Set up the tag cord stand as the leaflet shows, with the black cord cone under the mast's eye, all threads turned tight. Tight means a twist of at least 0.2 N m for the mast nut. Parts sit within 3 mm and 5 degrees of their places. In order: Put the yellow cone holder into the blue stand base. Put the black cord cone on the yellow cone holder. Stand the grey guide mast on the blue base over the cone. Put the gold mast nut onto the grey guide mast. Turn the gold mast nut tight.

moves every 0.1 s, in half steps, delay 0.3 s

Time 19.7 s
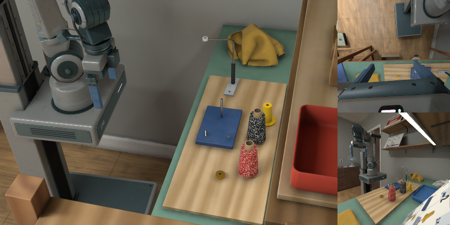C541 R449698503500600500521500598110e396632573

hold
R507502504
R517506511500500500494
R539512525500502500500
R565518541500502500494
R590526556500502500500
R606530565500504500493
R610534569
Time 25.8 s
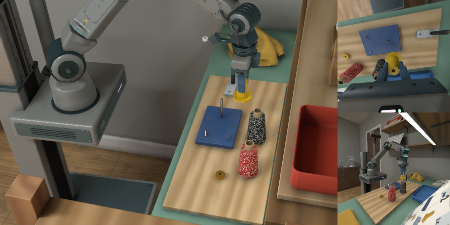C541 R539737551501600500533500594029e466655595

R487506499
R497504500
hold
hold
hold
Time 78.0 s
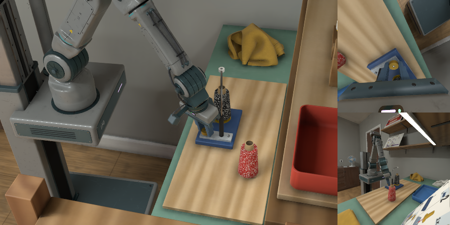C541 R512763533518597517432500574025e450646561

R499498501500626500500
R499498501500620500500
R500498503499594499500
R499498504499566499500
R499496504500536500500
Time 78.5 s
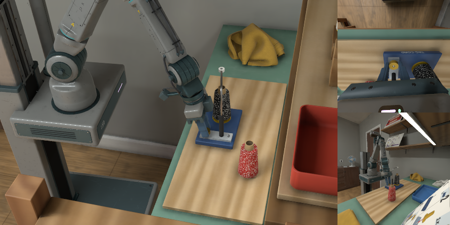C541 R512764532524597493529500596025e452644577

hold
hold
hold
R500498503500476500510
R500498503500448500509
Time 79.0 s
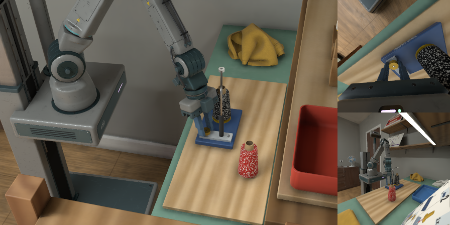C541 R512764532517597481572500569025e457647590

R499498501501416501500e468480429
R499500499501392501500
R500500500501378501500
R500498500500376500500e482502423
R500500500501376499500
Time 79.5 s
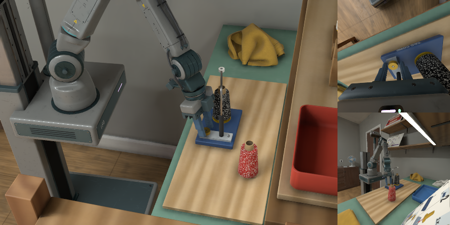C541 R512763533522597488546501589034e453645581

R500500500503380500500
R499500499500404500500
R500500500500438500486
R500500503500490500500
R500500500500538500500
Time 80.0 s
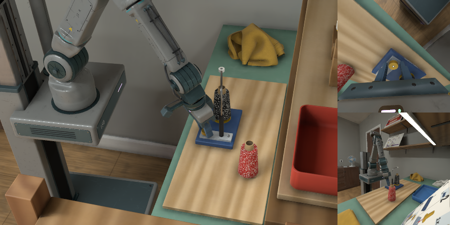C541 R512763533521597514444500583034e449645562

R500500500499582499500e496486540
R500500500500608500494
R500500500500622500500
R500500500500626500500
R500500500500626500500
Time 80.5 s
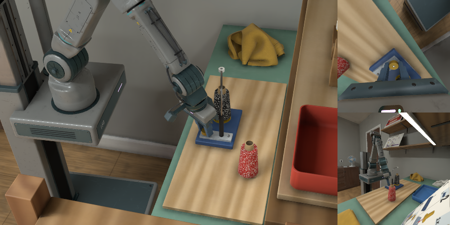C541 R512763533521597514445500584026e449645562

R499500501500618500500e535514595
R500498503500594497500
R500498503500562497510
R500498503501512499508
R501500501500464500500
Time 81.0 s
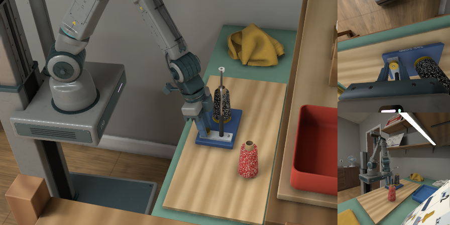C541 R512763532521597488548500588025e453645581

R500502497501420501500
R499500499501392501500
R499498499500378500500e471492413
R500498500500374500500
R501500501500374500500
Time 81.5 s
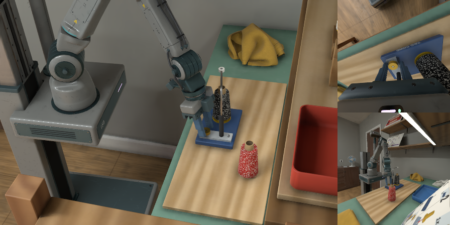C541 R512764533522597488546500589033e453645581

R500502500500380500500
R499500499501406499500
R500500500501438501486
R500500500500490500500
R501500501500538500500
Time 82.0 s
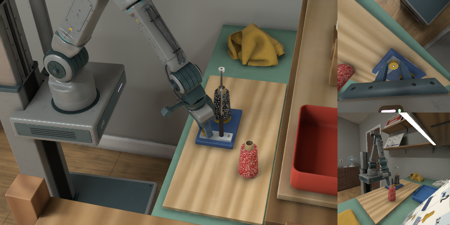C541 R512763533521597514444500583033e449645562

R501500501500582500500
R501500501500608500500e498486555
R501500501499622499500
R501500501499624499500
R501500501501624499500
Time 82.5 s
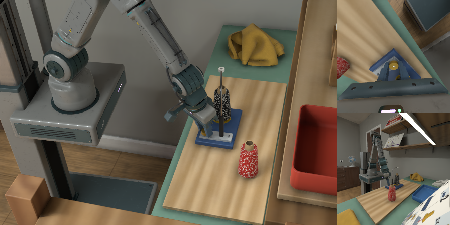C541 R512763533521597514445500584025e449645561

R501500501501620499500
R501498501501596499500
R501498501500562497510e526518560
R501498501501510499509
R500500503500462500500
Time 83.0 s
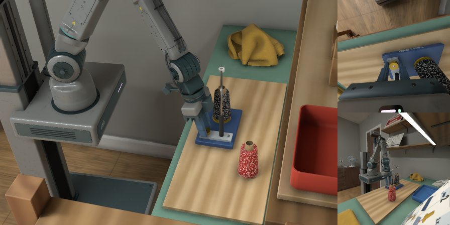C541 R512764532522597488548500588025e453645581

R500500497500420500500
R499500499500392500500
R499500499500380500500
R500500500501376501500
R501500501501374501500e498512435
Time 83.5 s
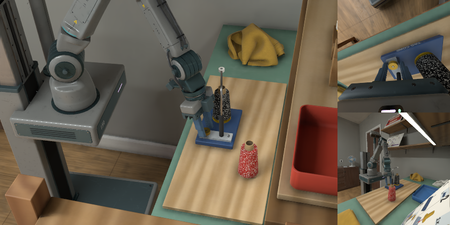C541 R512764533522597488546500589034e453645581

R500500500500380500500
R500500500501404499500
R499500499500438500486
R500500500500490500500
R500500500500538500500
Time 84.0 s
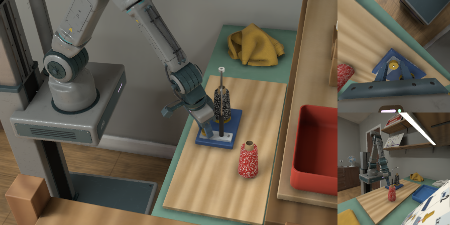C541 R512763533520597514444500583034e449645562

R501500501500582500500
R500500500500608500494
R500500500500622500500
R500500500500624500500e514492579
R501500501500624500500
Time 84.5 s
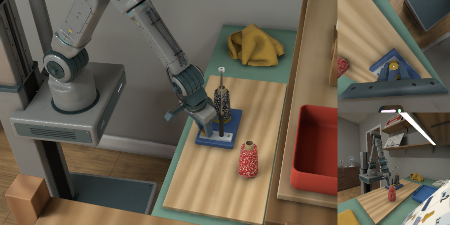C541 R512763533521597514445500584026e449645562

R501500501499620499500
R501498501499596499500
R501498501500562497510
R501498501501510499508
R499500501500462500500
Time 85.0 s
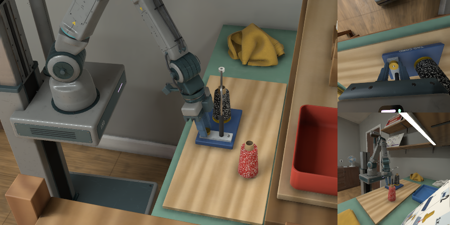C541 R512764532521597488548500588025e453645581

R499502499501418501500
R499500499501392501500e467486415
R500498497500378500500
R501500501500374500500
R500500500500376500500
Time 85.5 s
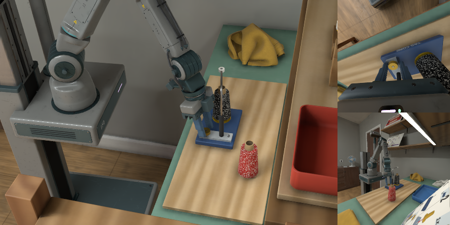C541 R512764533522597488546500589033e453644580

R500500500500382500500
R500500500501404499500
R499500501501438501487
R500500500500490500500e506502503
R500500503500538500500
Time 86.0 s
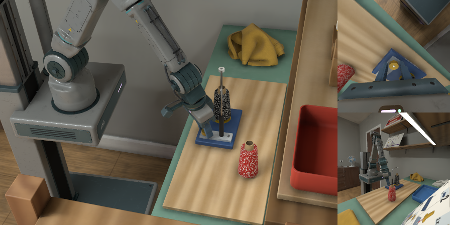C541 R512763533521597514444500583033e449645561

R501500501500582500500
R500500500500608500500
R500500500500622500494
R500500500500626500500
R501500501500626500500
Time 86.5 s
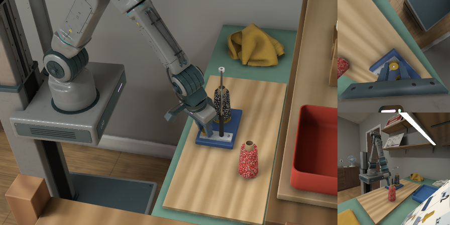C541 R512763533521597514445500584026e449645562

R501500501499620499500e536512596
R501498501500594497500
R501498501500564497500
R501498501501534499500
hold
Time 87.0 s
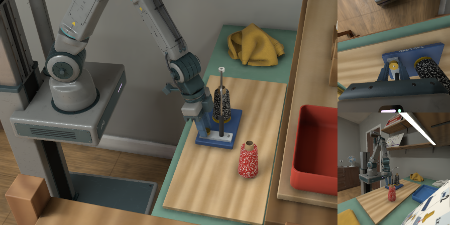C541 R512764532521597488548500588025e453644581

hold
hold
R501498501500502500510
R501498501500502500508
hold
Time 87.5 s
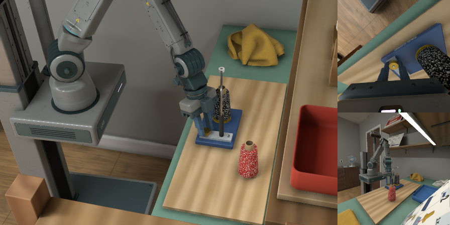C541 R512764532517597482572500570025e456647588

hold
R500500500501478499500
R499502501500442500500
R499500499500420500500
R499500499500420500500
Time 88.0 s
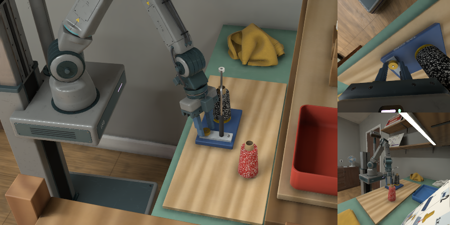C541 R512763533517597482572500569033e456647589

R500498500500442500485e481494458
R500498500500472500500
hold
hold
R501498501500500500492
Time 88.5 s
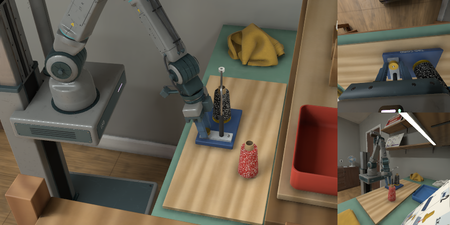C541 R512764532524597494524500597026e450643574

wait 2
R501498501500512500500
R501498501500526500500
R501498501500532500500
R501498501501534499500
R501498501501534499500
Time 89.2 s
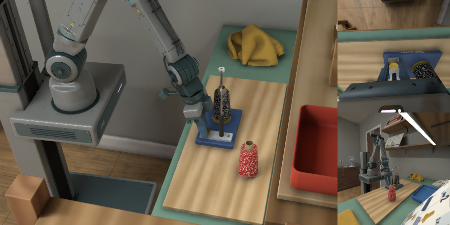C541 R512764532524597494524500597025e450644575

R501498501500534500500
R501498501500534500500
R501498501499532499500
R501498501500522497500
R500498503501512499500
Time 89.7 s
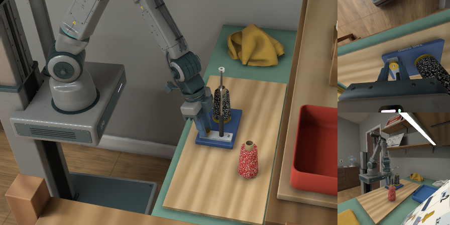C541 R512764532521597488549500587025e453645581

hold
hold
R500498503500502500512
hold
hold
